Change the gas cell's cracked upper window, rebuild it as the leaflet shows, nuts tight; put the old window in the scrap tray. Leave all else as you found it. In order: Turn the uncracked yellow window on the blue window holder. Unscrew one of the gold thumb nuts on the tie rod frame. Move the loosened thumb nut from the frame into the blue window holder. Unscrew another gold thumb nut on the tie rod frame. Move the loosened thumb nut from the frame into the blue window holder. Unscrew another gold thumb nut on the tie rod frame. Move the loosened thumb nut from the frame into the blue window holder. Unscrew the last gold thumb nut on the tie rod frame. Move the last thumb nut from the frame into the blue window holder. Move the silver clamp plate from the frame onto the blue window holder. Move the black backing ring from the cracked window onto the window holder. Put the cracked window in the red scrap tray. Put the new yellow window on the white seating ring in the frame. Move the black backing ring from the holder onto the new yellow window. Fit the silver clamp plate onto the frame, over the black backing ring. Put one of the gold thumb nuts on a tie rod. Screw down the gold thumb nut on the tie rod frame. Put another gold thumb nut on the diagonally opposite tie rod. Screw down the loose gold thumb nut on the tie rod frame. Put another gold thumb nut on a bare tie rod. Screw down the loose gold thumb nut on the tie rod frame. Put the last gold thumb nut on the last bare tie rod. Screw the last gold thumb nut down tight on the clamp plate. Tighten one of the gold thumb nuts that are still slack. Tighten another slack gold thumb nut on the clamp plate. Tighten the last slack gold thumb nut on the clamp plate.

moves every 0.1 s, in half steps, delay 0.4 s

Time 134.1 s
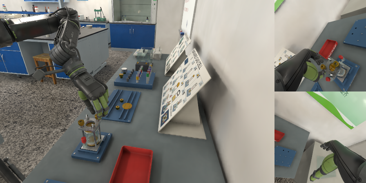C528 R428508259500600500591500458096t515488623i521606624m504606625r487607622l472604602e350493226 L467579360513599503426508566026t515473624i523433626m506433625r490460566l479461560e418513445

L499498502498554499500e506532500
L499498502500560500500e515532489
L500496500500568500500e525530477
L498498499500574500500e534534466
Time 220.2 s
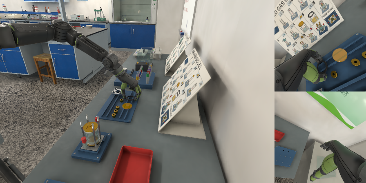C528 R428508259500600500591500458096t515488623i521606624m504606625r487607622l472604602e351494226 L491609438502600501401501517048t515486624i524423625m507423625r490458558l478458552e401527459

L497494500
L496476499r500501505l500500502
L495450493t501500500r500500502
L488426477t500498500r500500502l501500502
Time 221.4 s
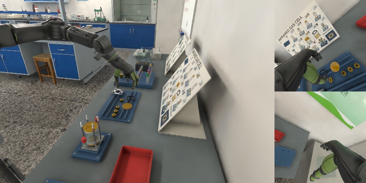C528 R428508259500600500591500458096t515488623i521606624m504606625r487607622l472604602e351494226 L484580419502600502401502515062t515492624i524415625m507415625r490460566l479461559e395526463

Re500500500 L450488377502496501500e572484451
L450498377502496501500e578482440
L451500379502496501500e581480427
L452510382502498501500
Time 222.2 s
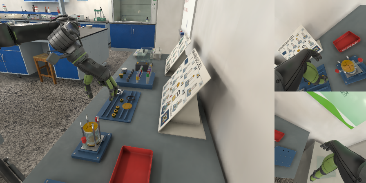C528 R428508259500600500591500458096t515488623i521606624m504606625r487607622l472604602e351494227 L466571368502600505400501508062t515492624i524415625m507415625r490460566l479460559e422520442

L495542496
L499522502
hold
hold
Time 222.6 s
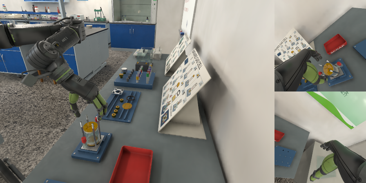C528 R428508259500600500591500458096t515488623i521606624m504606625r487607622l472604602e351494227 L461581355502600506400501507062t515492624i524415625m507415625r490460566l479460559e430523431

hold
hold
L497508500e501496496
L497520500
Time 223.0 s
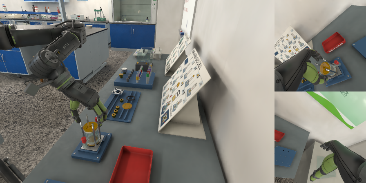C528 R428508259500600500591500458096t515488623i521606624m504606625r487607622l472604602e351494227 L461584355502600505400501507062t515492624i524415625m507415625r490460566l479460559e431525431

L498522499
L496520499t500494500i500507500m500506500
L496510499t500498500i500502500m500501500
L497504500t500494500i499503500m500503500r500500499l500500499
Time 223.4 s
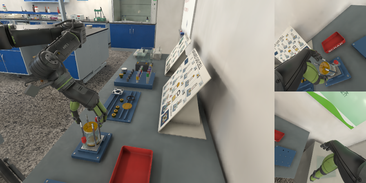C528 R428508259500600500591500458096t515488623i521606624m504606625r487607622l472604602e351494227 L461586355502600505400502507062t515492624i524415625m507415625r490460566l479460559e431524430

Lt500496500i500505500m500505500r501500500l500501500
Lt500496500i500505500m500505500
Lt500496500i500505500m500505500
Lt500496500i500504500m500505500
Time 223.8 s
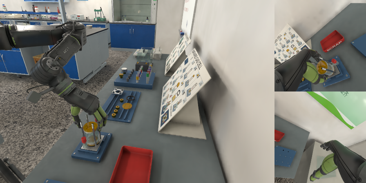C528 R428508259500600500591500458096t515488623i521606624m504606625r487607622l472604602e351494227 L461589355502600505400501507055t515488624i524418625m507417625r490460566l478460559e431526430

Lt500501500i500501500m500501500r499500500
L498494499t500496499i500501500m500502499
L497488500t500491499i499503500m500503499r500500497l501499498
L497478500t501488498i499505499m500505498r500500497l501499497
L497470500r500500497
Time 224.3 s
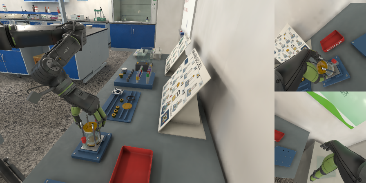C528 R428508259500600500591500458096t515488623i521606624m504606625r487607622l472604602e351494227 L461590355502600505400501507046t515484625i524424625m507423626r491460566l478461559e431526430

L497466500t501489499i500507499m499507499r500500497l501500498
L498466499r500500497l501500498
L500468500l500500498
L497470500t500488498i499505499r500500497l500500498
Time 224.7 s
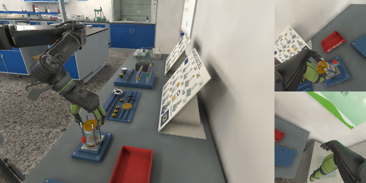C528 R428508259500600500591500458096t515488623i521606624m504606625r487607622l472604602e351494226 L461586355502600505400501507044t515483624i523424625m507423625r490460563l479460557e431525430

L497480500
Lr500499497l500499498
hold
hold
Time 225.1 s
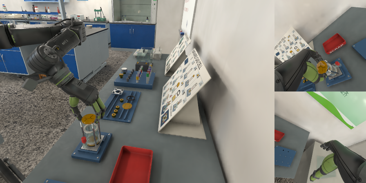C528 R428508259500600500591500458096t515488623i521606624m504606625r487607622l472604602e351494227 L461579355502600505400501507044t515483625i524425625m506424625r490460560l479460554e430522431

L504482495500506500500r500499499l500499499
L515466489500512500500
L539464473500524500500
L559470456500536500500r499499499l500499499e510484479
L578482446500550500500e514488472
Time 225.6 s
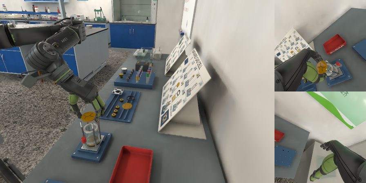C528 R428508259500600500591500458096t515488623i521606624m504606625r487607622l472604602e351494227 L461578355502600505400501508044t515483624i523425625m506424625r490459557l479459552e430522431

L586494440500562500500
L581508443498566499500
L572518451498566499500e517510462
L562532459498564499500e518516455
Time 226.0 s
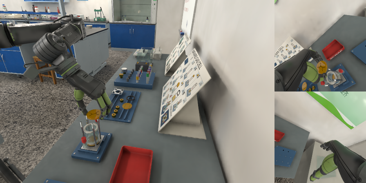C528 R428508259500600500591500458096t515488623i521606624m504606625r487607622l472604602e351494227 L472572348502600505404501529044t515483624i523425625m506424625r490458556l478458551e432519428

L553556466497562497500e521536452
L542576473497558497500e517554446
L530582481497548497500
L516582487498540499500
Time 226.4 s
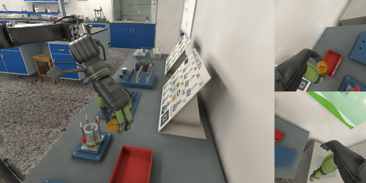C528 R428508259500600500591500458096t515488623i521606624m504606625r487607622l472604602e351494226 L490575337503600504429500571044t515483624i523425625m506424626r490458556l478458551e436521418

L505566494498528499500
L500546497498516499500
L499520502
hold
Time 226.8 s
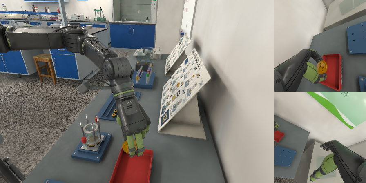C528 R428508259500600500591500458096t515488623i521606624m504606625r487607622l472604602e351494226 L499591332505600501462501593044t515483624i523425625m506424626r490458556l478458551e439533408

L497496500t499488498m501506498
hold
hold
L497500500
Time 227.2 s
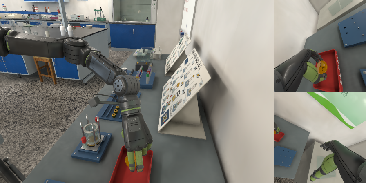C528 R428508259500600500591500458096t515488623i521606624m504606625r487607622l472604602e351494227 L500600331505600500473502596044t515483624i523425625m506424626r490458556l478458551e439538406

L500514497500502500500
L501530496
L500538494
L498534496t501491499i500504500m500505499
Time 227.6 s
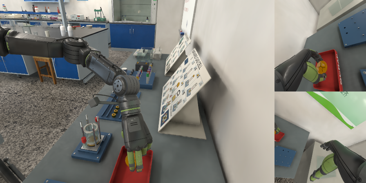C528 R428508259500600500591500458096t515488623i521606624m504606625r487607622l472604602e351494226 L499600331505600500472502596044t514483624i523425625m507424625r490458556l478458551e439538406

L497524500t500497500i500501500m500502500
L497512500t500501500i500499500m500499500
Lt500503500i500497500m500497500
Lt500505500i500495500m500495500
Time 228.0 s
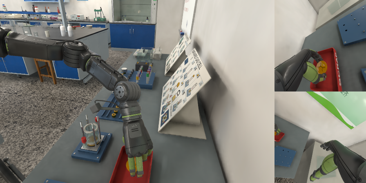C528 R428508259500600500591500458096t515488623i521606624m504606625r487607622l472604602e351494226 L500607330505600500473502596044t514483624i523425625m507424625r490458556l478458551e439542402

Lt501506500i500493500m500493500r500500503l501502503
Lt501506500i500495500m500496500r500501504l501503504
Lt502505500r500502507l500501504
L499496502t502506500i500497500m499498500r500500504l500501502
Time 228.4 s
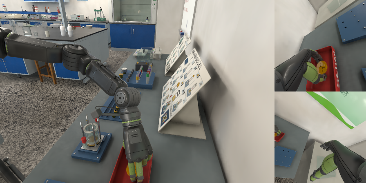C528 R428508259500600500591500458096t515488623i521606624m504606625r487607622l472604602e351494226 L500609330505600500473502596048t514485624i524423625m507422625r490458556l478458551e439543402

L497478503r500500503l500500502
L496456502t501502500r500500502e503474508
L492430503501496498500t499499500r500500502l501500502e504458520
L488408508500492500500t499497500r500500502e505450528
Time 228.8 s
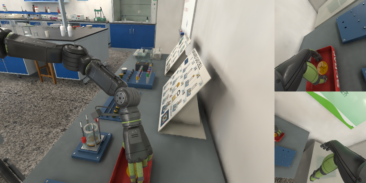C528 R428508259500600500591500458096t515488623i521606624m504606625r487607622l472604602e351494226 L500609330505600500473502596059t515491624i524417625m507417625r490459562l478460555e439543402

L480394514500488500500l500500502e500444540
L473388522500484500500r500501501l500500502e494438550
L469396542500478500500r500501501e485442563
L465412568502474501500e472456579
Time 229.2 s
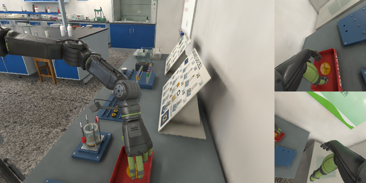C528 R428508259500600500591500458096t515488623i521606624m504606625r487607622l472604602e351494226 L499598330506600500471501596064t515494624i524415625m506415625r490459564l478460557e439535407

L467436590500468500500e462464586
L468470607500464503500
L472486616500458503500
L473494617500454500500
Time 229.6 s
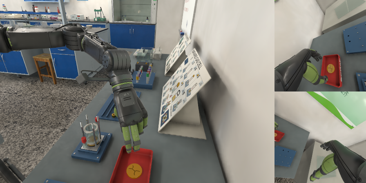C528 R428508259500600500591500458096t515488623i521606624m504606625r487607622l472604602e351494227 L493576338506600501458502591062t515492624i524415625m506415625r490460566l478461559e435523422

L473502617500450500500
L476506614500448503500
L481512613500450503500e439508558
L485522612500454500500
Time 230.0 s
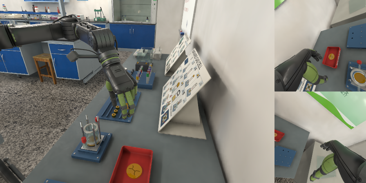C528 R428508259500600500591500458096t515488623i521606624m504606625r487607622l472604602e351495227 L487570361505600502434502575062t515492624i524415625m506415625r490460566l478460559e422521442

L495536607500460500500
L506554603502464501500
L518568592502468501500
L525578578500474500500
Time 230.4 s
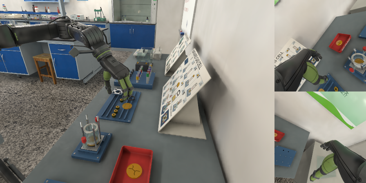C528 R428508259500600500591500458096t515488623i521606624m504606625r487607622l472604602e351494226 L482572386503600503410502545062t515492624i524415625m506415625r490460566l478460559e407524456

L523582562501480498500
L519578548501484498500
L512562529501490498500
L504544514500494500500
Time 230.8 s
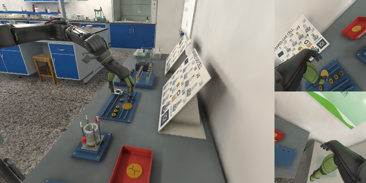C528 R428508259500600500591500458096t515488623i521606624m504606625r487607622l472604602e351494226 L483583406502600504402501522062t515492624i524415625m506415625r490460566l478460559e401525459

L499522504
hold
hold
L497496497
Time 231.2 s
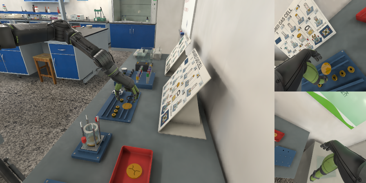C528 R428508259500600500591500458096t515488623i521606624m504606625r487607622l472604602e351494226 L488602418502600504400501509062t515492624i524415625m506415625r490460566l478460559e403527458

L497498497
L497508497
L498516496
L498518496
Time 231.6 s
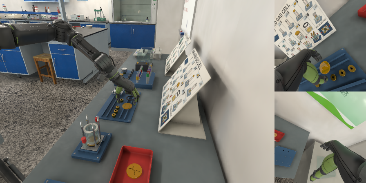C528 R428508259500600500591500458096t515488623i521606624m504606625r487607622l472604602e351494226 L488604418502600504400501509062t515492624i524415625m506415625r490460566l478460559e404527458

L497516497t500494500i500506500m500506500
L497508500t500498500i500501500m500501500
L498502499t500494500i500503500m500503499r500500499l501500499
Lt500496500i500505500m500505500r501500500l501500500
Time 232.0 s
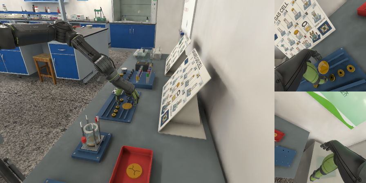C528 R428508259500600500591500458096t515488623i521606624m504606625r487607622l472604602e351494226 L488606417502600504400501509062t515492624i524415625m506415625r490460566l478460559e404527457

Lt500496500i500505500m500505500r500500501
Lt500496500i500505500m500505500r500500501
Lt500496500i500505500m500505500
Lt500496500
